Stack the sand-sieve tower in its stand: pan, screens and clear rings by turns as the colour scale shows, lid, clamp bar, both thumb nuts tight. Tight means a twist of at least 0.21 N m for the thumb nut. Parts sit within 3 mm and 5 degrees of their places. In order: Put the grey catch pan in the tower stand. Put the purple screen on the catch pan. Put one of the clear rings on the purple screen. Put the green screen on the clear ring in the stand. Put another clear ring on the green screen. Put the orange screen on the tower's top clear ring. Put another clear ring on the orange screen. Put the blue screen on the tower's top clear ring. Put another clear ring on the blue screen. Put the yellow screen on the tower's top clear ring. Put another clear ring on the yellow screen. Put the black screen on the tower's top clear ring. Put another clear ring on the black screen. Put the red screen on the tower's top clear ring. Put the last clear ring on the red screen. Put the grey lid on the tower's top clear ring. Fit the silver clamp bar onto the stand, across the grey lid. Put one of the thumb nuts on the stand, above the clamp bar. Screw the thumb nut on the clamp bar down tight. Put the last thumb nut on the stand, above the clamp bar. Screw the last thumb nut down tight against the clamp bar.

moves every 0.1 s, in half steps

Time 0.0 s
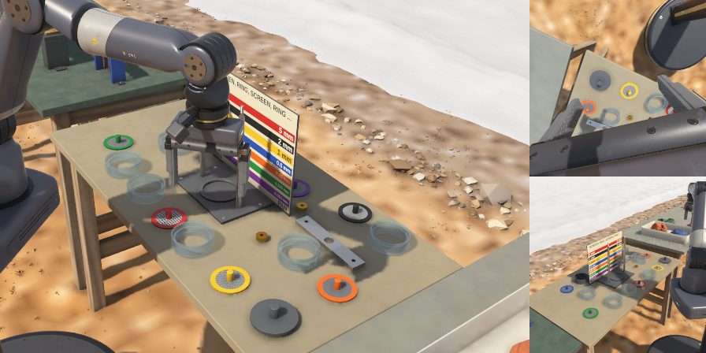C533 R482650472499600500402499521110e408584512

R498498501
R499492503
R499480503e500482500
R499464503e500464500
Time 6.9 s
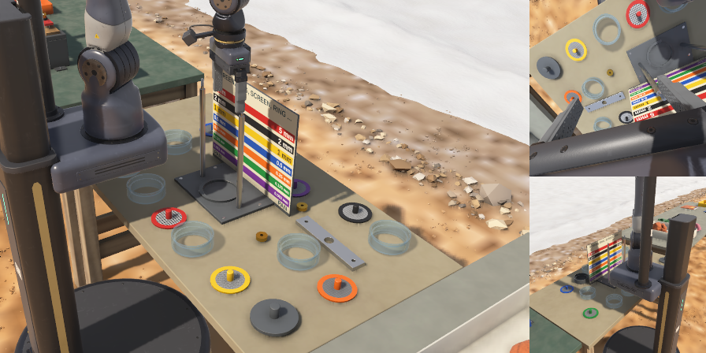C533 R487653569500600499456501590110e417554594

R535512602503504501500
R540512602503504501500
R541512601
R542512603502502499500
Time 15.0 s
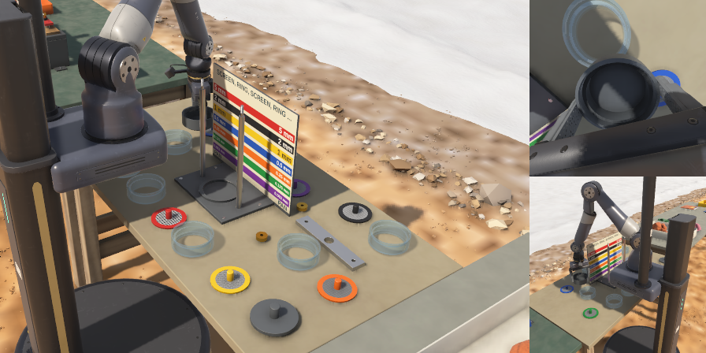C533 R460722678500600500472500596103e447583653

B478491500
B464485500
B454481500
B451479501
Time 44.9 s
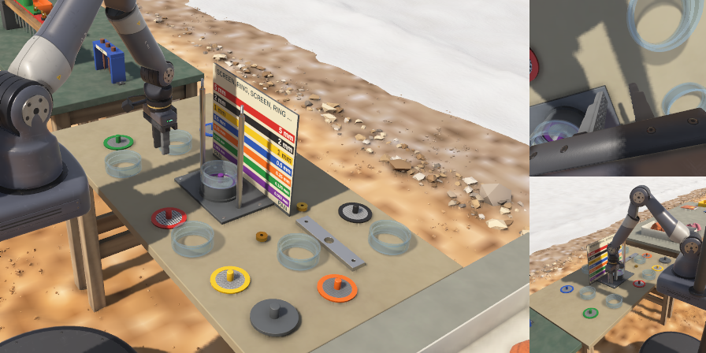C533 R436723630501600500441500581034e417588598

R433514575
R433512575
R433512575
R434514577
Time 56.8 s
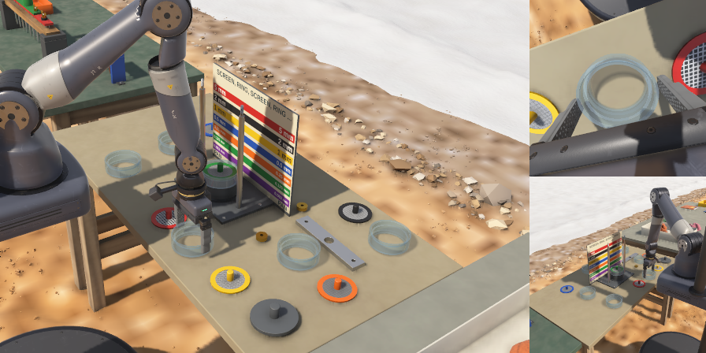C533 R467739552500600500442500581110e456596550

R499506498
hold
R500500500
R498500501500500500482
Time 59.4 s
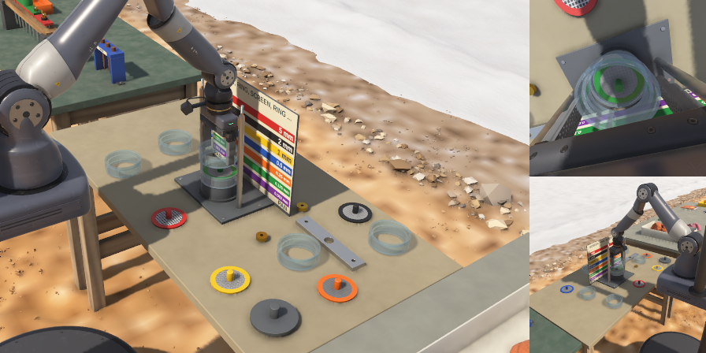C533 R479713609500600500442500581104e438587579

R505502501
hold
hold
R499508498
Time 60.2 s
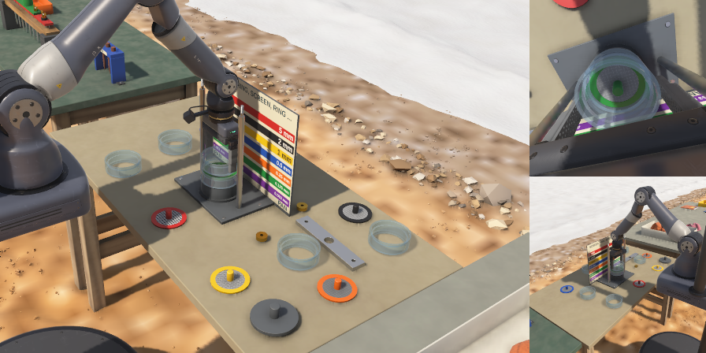C533 R480719610500600500441500581104e440591580

R499516498
R501510497
R499504498
R499500498
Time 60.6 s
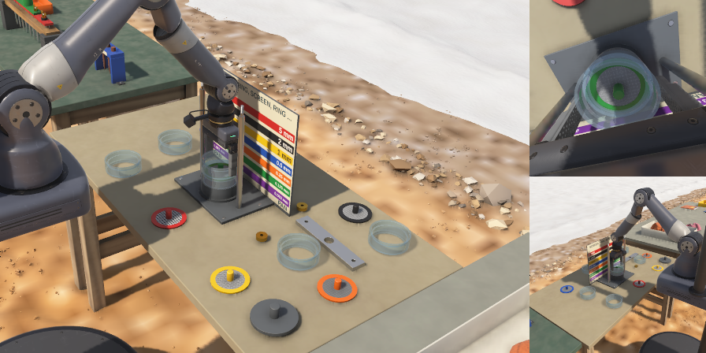C533 R480722610500600500441500581104e441593581

hold
hold
R499498498500500500510
hold
hold
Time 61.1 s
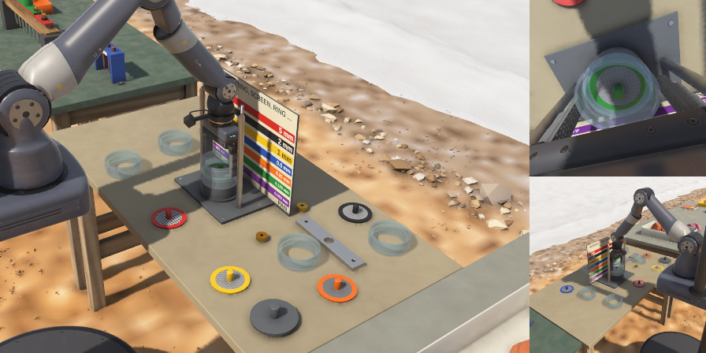C533 R480722610500600500441500581110e441593581

hold
R492486495
R484462489
R475448473500502500460
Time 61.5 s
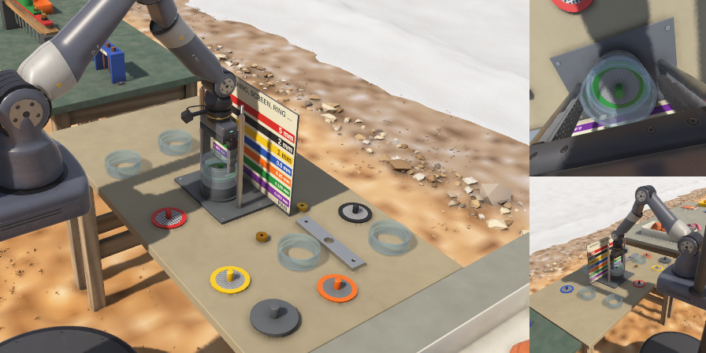C533 R478717608500600500441500581110e439590580

R467450452500502500460
R471464429500500500460
R485484409500500500460
R503500396500500500460
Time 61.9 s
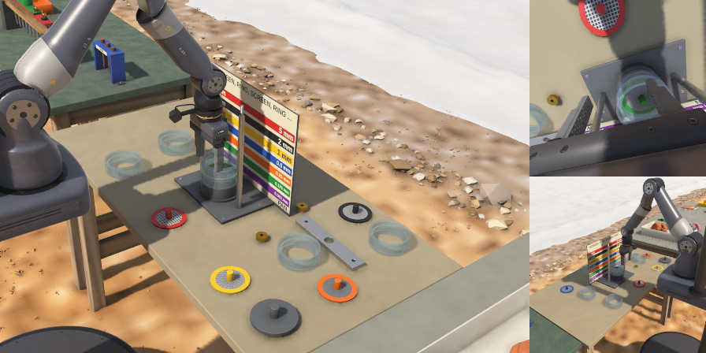C533 R474711592500600501442500581075e435580571

R517512395498500501460
R528516398498498501464
R537520401
R545520403
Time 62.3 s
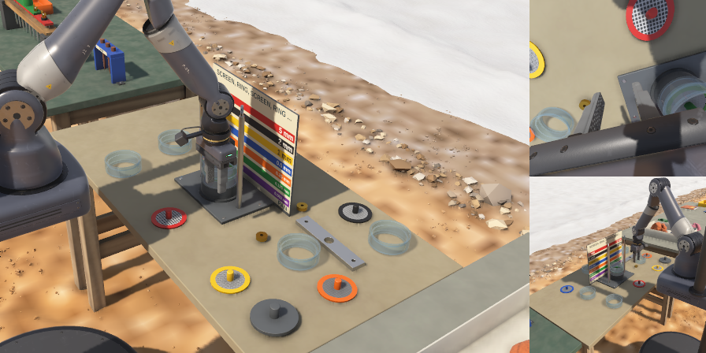C533 R480715570500600500441499581039e441581559

R549520406
R548520404
R547520407
R549522406
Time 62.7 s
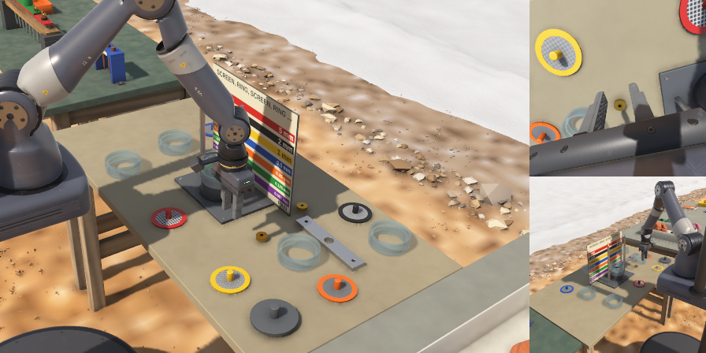C533 R491719549499600501441499581034e449586546

R550520408
R548520409
R547520407
R549520406
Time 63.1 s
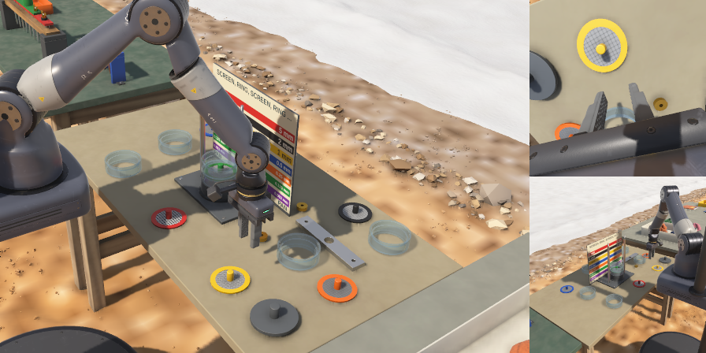C533 R502724529499600501441499581034e455594533

R547520407
R547520407
R548520409
R546518412499502498500
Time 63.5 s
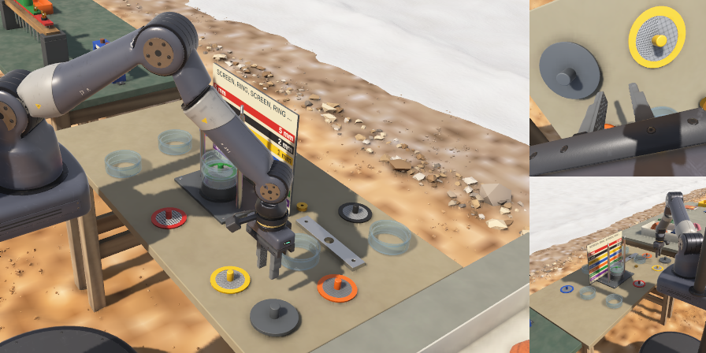C533 R513729509499600501441499581034e460604521

R539516421
R533514434
R527512447
R516506467
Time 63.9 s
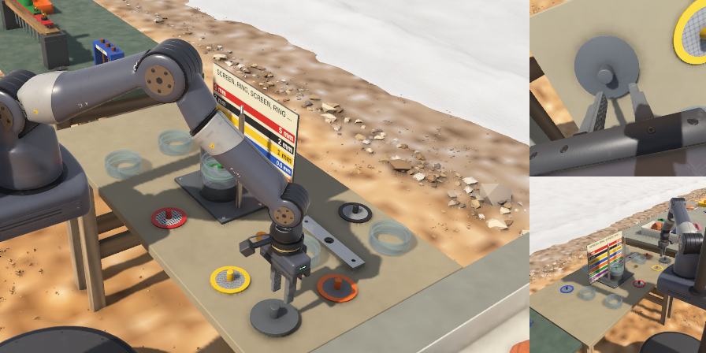C533 R520732496500600501442499581034e462613513

R505502485
hold
hold
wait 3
R499498503
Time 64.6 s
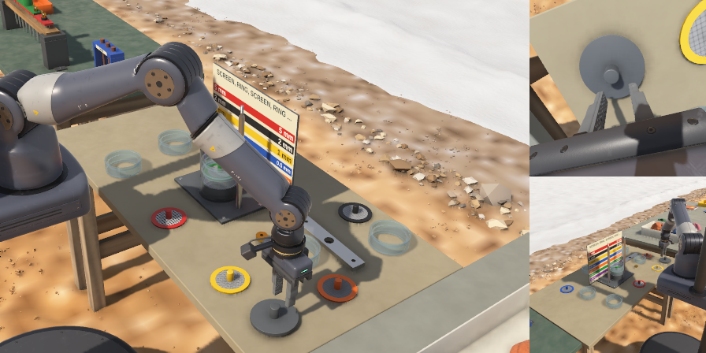C533 R520732495500600500442500581034e462614512

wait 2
R498498501
hold
B501500500
B509500500
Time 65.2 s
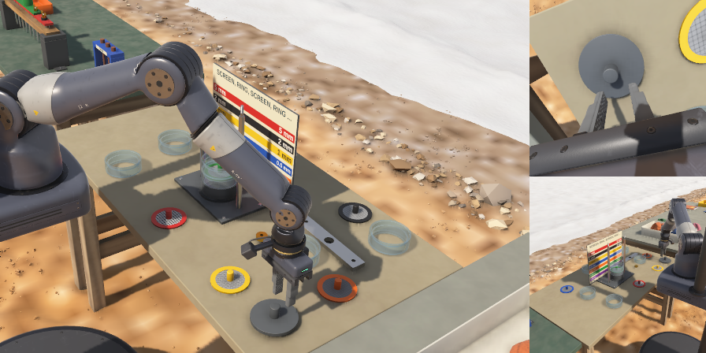C533 R520732495500600500442500581034e462614512

B523500500
B538501500
B548501500
B554501500
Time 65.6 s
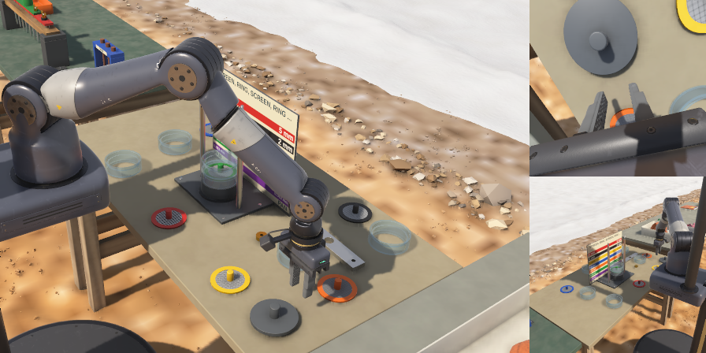C533 R532732504500600500442500581034e474614521

B555500500
B550500500
B539501500
B525501500
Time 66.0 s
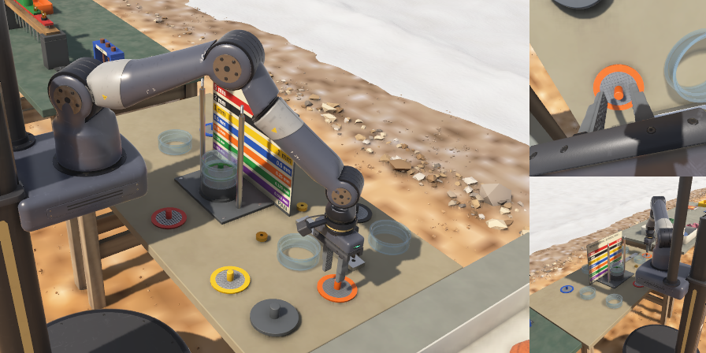C533 R550732517500600500442500581034e491614534

hold
hold
hold
hold
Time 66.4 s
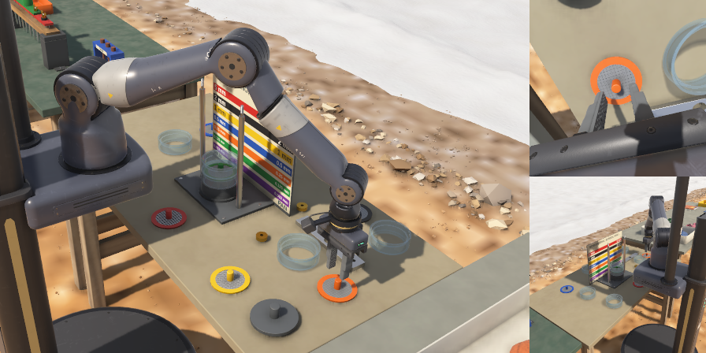C533 R551732517500600500442500581034e493614535

hold
hold
hold
R502508499
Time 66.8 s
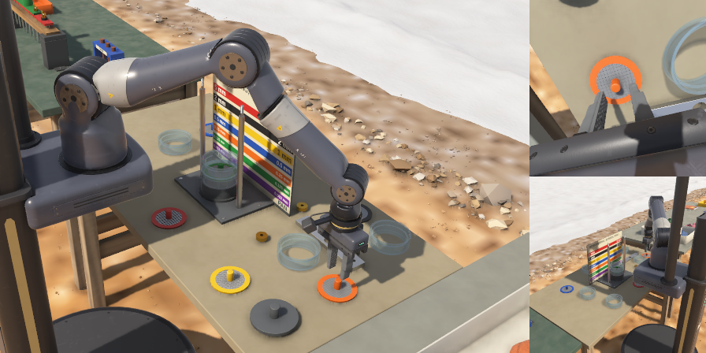C533 R551732518500600500442500581034e493614535

R505520497
R505532497
R501536497
R498532501
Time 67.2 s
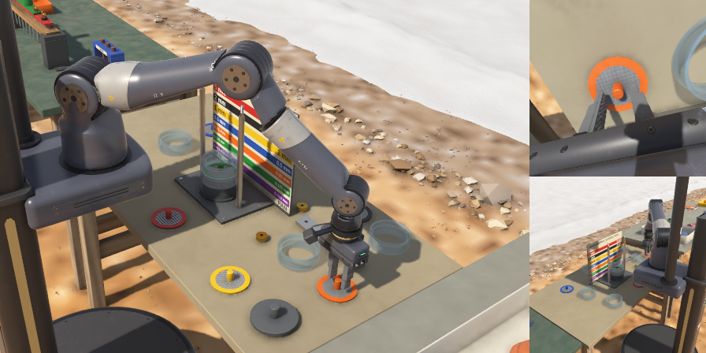C533 R552740517500600500442500581034e495620534

R498522501
R498512501
R497506499
hold
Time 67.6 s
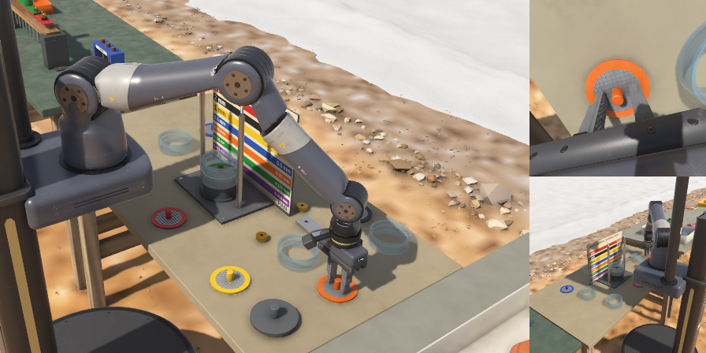C533 R552742517500600500442500581034e496623534

hold
R500498500500500500473
hold
hold
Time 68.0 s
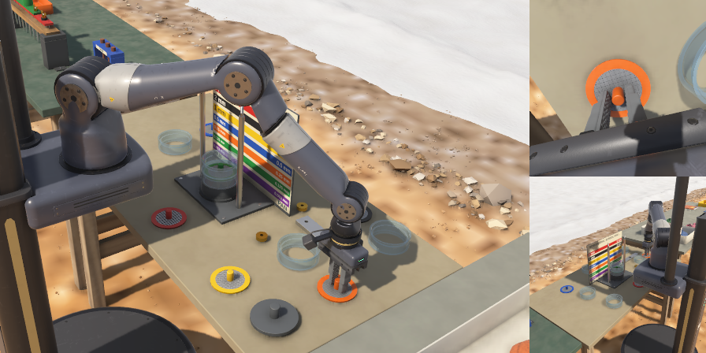C533 R552742517500600500442500581018e496623534

R498498501
hold
hold
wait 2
R493470504
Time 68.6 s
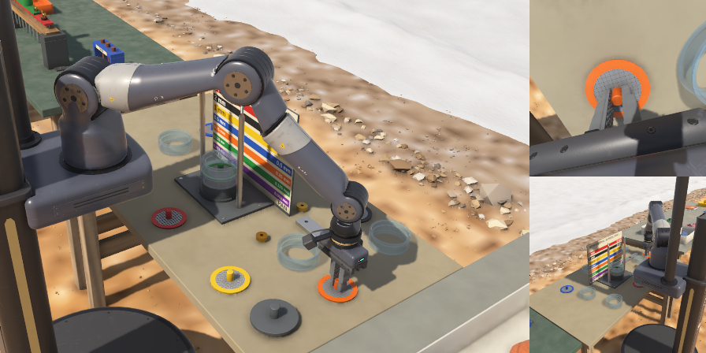C533 R552742517500600500442500581015e496623534

R486440508
R466424520
R444428535500500500500
R430440551
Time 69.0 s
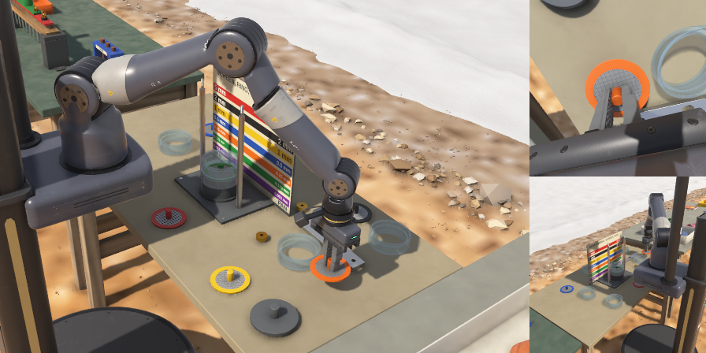C533 R546728522501600500442500581015e491607537

R420456561
R414468567
R413474568
R414476567
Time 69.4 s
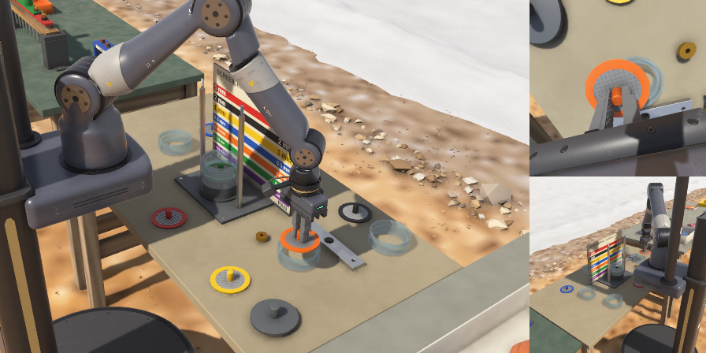C533 R528721536501600500442500581015e483591545

R414478567
R414480570
R414480570
R415480569
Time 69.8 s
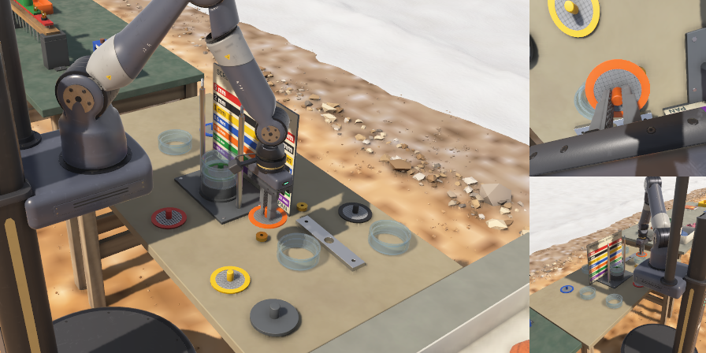C533 R509716551501600500442500581015e475580554

R414480570
R414480570
R414480570
R417480572
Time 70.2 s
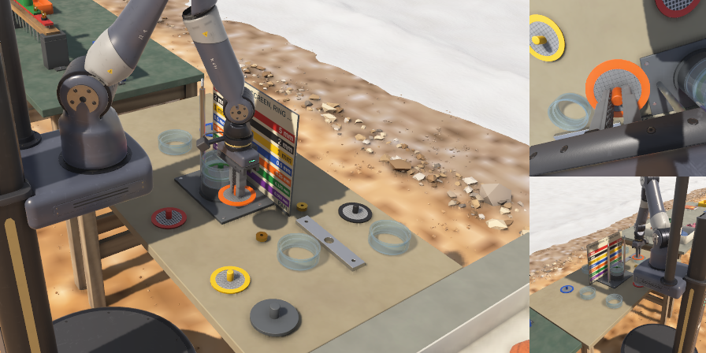C533 R490712566501600500442501581015e466572564

R422480576
R432482585
R445484591
R467486601
